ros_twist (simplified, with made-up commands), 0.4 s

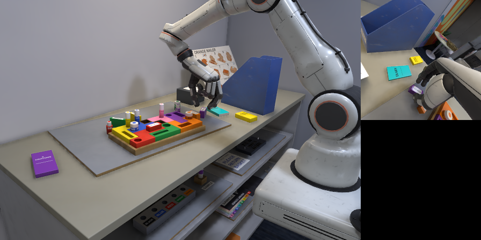R 550 -183 816, 0 1 -100, -95 -32 0, 33, tips 22 39 176, 33 93 178, 9 93 178, -14 57 94, -31 55 84. Base. Camera 13 748 1158, 53 -76 -36, -81 -58 3

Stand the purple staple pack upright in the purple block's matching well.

twist: {linear: {x: 0.000, y: -0.003, z: -0.009}, angular: {x: 0.00, y: -0.01, z: 0.00}}
gripper: {position: 0.033}
thumb: {thumb_x: 0.000, thumb_y: 0.000, thumb_z: 0.000}
index: {index_x: 0.000, index_y: 0.000, index_z: 0.000}
middle: {middle_x: 0.000, middle_y: 0.000, middle_z: 0.000}
ring: {ring_x: 0.000, ring_y: 0.000, ring_z: 0.000}
little: {little_x: 0.000, little_y: 0.000, little_z: 0.000}
cmd_vel: {linear: {x: 0.000, y: 0.000}, angular: {z: 0.000}}
